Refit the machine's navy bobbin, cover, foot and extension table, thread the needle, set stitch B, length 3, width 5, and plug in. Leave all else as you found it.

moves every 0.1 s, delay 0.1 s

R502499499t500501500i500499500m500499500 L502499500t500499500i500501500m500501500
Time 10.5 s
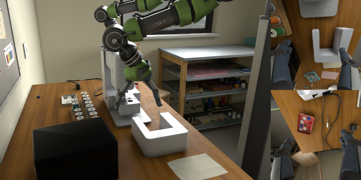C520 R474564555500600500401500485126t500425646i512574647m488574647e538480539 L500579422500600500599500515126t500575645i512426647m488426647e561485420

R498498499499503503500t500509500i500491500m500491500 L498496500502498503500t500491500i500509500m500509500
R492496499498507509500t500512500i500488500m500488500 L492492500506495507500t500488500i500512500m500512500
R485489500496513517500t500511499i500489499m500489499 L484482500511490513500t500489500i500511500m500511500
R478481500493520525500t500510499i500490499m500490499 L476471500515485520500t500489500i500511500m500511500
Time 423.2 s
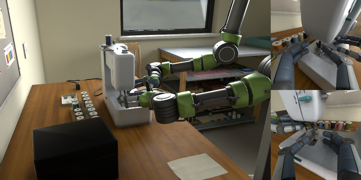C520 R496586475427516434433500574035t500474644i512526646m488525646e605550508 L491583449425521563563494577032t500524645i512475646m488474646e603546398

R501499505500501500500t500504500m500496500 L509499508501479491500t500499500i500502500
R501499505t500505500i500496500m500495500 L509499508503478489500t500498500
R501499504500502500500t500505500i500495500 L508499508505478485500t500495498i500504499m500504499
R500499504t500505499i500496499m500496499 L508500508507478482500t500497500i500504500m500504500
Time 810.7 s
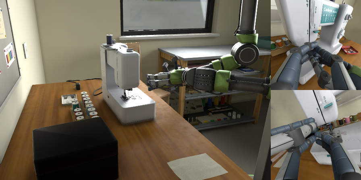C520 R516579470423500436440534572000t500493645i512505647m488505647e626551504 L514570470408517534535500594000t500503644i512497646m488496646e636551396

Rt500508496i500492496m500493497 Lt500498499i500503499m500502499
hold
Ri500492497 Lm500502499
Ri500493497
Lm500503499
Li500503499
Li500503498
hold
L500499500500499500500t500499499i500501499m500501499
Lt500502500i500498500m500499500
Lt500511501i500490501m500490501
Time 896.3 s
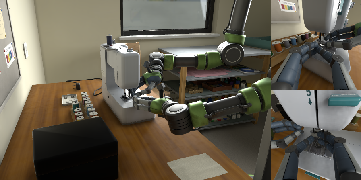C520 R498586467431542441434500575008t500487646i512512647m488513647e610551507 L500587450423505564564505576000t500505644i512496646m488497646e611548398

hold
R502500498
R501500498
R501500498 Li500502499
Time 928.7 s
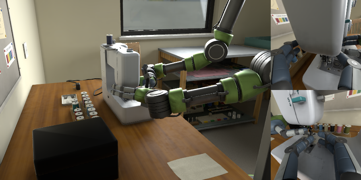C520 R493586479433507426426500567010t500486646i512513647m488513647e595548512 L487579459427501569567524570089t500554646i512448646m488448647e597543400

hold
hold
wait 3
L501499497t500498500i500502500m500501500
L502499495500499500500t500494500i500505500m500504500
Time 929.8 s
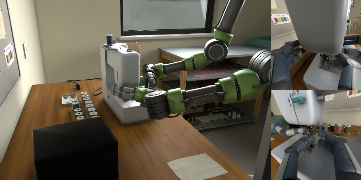C520 R493586479433507426426500567010t500486646i512513647m488513647e595548512 L487579458428502570568524569084t500551646i512450646m488450647e596543400

L510504494503497497500t500494500i500505500m500505500
L511505496503497497500t500495500i500505500m500505500
L512506497503497497500t500495500i500505500m500505500
L512506497503498497500t500495500i500505500m500505500
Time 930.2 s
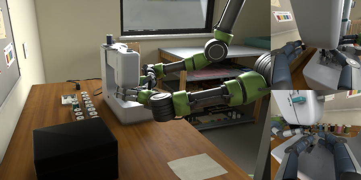C520 R493586479433507426426500567010t500486646i512513647m488513647e595548512 L490580456426502567566520572073t500545646i512456646m488454647e601545399

L513507497502498497500i500505500m500505500
L513506497502498497500t500495500i500505500m500505500
L512505497502498497500t500496500i500504500m500505500
L512506497502498497500i500502500m500502500
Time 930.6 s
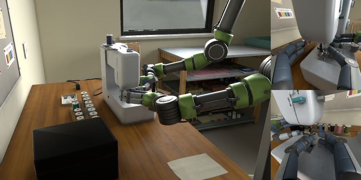C520 R493586479433507426426500567010t500486646i512513647m488513647e595548512 L493582455424503565565516575063t500540646i512461646m488460647e605546399

L512505498502498497500t500494499i500505500m500504500
L512505498502497497500t500495500i500505500m500505500
L512506498502497497500t500496500i500505500m500505500
L511505497502498497500t500500501i500501500m500501500
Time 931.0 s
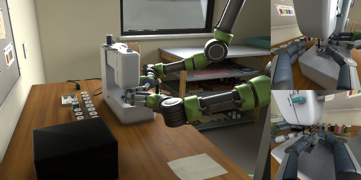C520 R493586479433507426426500567010t500486646i512513647m488513647e595548512 L497584454423504563564512576052t500534645i512466646m488464647e609548399

L509503498t500496500i500503500m500503500
L506502499501499499500t500499500i500502500
Lt500496499i500503500m500503500
Lt500501500i500501500m500501500
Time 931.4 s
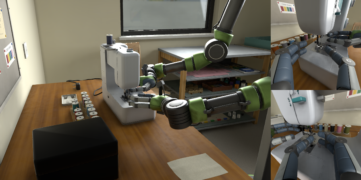C520 R493586479433507426426500567010t500486646i512513647m488513647e595548512 L499586453422505562562509578046t500532646i512469647m488468647e612549399

hold
L501499499i500499500
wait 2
R507497496497503493500
R513495493494507487500
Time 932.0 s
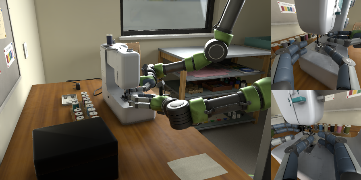C520 R493586479433507426426500567010t500486646i512513647m488513647e595548512 L499586453421505562562509578046t500532646i512469647m488469647e612549399

R519494490492510481500 L501499500
R521493488491512479500
R518493488492511481500
R514493488492510484500
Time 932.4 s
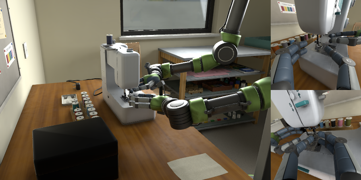C520 R498585476428515433435519574010t500486646i512513647m488513647e605550509 L499586453421505562562509578046t500532646i512469647m488469647e612549399

R510494488493509487500
R507495488493509488500
R504496489494508491500
R501498490494507493500
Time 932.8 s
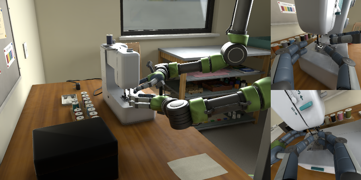C520 R501583473424522439447534578010t500486646i512513647m488513647e614551506 L499586453421505562562509578046t500532646i512469647m488469647e612549399

R498499492
R497500494
R496500496
R497500496
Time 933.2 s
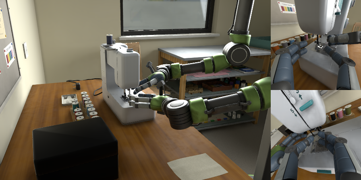C520 R500583471422523442453539579010t500486646i512513647m488513647e617551506 L499586453421505562562509578046t500532646i512469647m488469647e612549399

R497501497
R497501497
R498500498
hold
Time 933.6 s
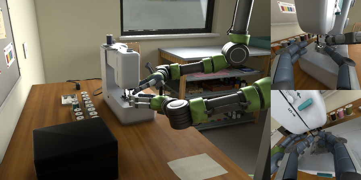C520 R499583469422522442453540579010t500486646i512513647m488513647e616551506 L499586453421505562562509578046t500532646i512469647m488469647e612549399

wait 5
Rt500501500i500498500m500498500
hold
R500499499t500506500i500494500m500495500
Ri500494500m500495500
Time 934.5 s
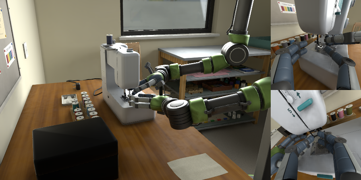C520 R498583469422522442453539579008t500487646i512512647m488512647e615551506 L499586453421505562562509578046t500532646i512469647m488469647e612549399

Rt500506500i500494500m500495500
R501500500t500503499i500498499
Rt500506497i500495498m500495498
Rt500513493i500489495m500490495
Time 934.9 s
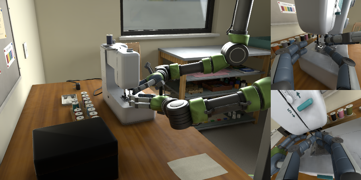C520 R498583469422522442453539579000t500494645i512506647m488507647e615551506 L499586453421505562562509578046t500532646i512469647m488469647e612549399

Rt500519490i500484493m500485493
Rt500518490i500485492m500486493
Rt500516491i500486493
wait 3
R502498500500499501500
R503498500499498501500
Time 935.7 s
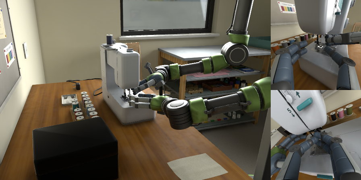C520 R498584469422522442453539579000t500499643i512503645m488503645e615551506 L499586453421505562562509578046t500532646i512469647m488469647e612549399

R504498500499497501500
R505498500499497501500
R505498500499497501500
R504498500499497501500
